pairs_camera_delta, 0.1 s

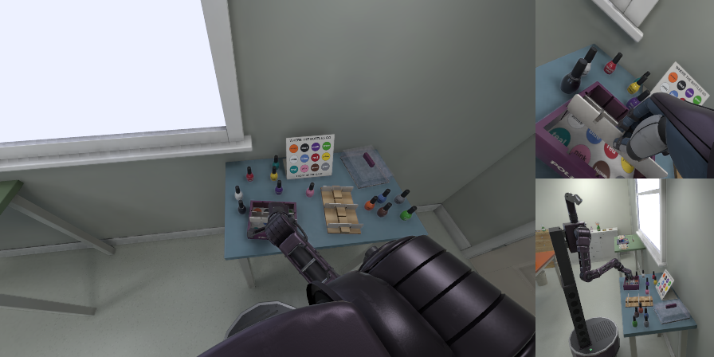R 18 140 706, -2 53 85, 1 -85 53, 0, tips 12 33 104, 19 44 105, 4 44 105, -8 36 47, -18 35 43. Base. Camera 718, 0 -60 -80

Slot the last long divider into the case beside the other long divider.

position x=+0 y=+0 z=+0 rotation rx=+0.0 ry=+0.3 rz=-0.2 thumb thumb_x=+1 thumb_y=+16 thumb_z=-7 index index_x=-1 index_y=-7 index_z=-3 middle middle_x=+0 middle_y=-8 middle_z=-4 ring ring_x=+0 ring_y=+0 ring_z=+0 little little_x=+0 little_y=-1 little_z=+1 | base forward=+0 left=+0 turn_left=+0.0
